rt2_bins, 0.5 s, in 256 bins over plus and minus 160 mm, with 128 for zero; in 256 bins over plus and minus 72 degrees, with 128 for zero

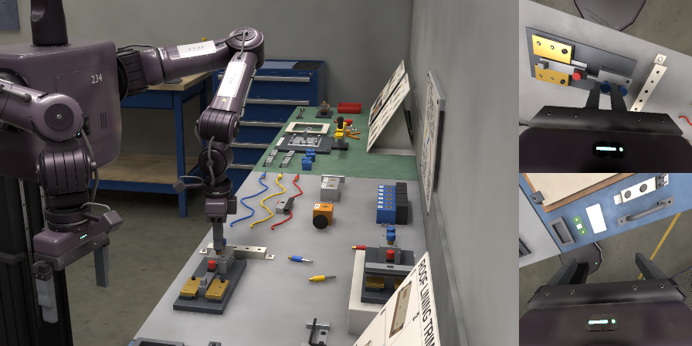R 384 -343 211, 0 0 -100, 0 -100 0, 110. L 351 165 87, 0 0 -100, -42 91 0, 18. Base. Camera 1018 -998 694, -41 86 -31, 90 43 -1

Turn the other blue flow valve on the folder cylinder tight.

0 128 128 128 128 128 128 0 128 128 128 128 128 128 179 128 128 128
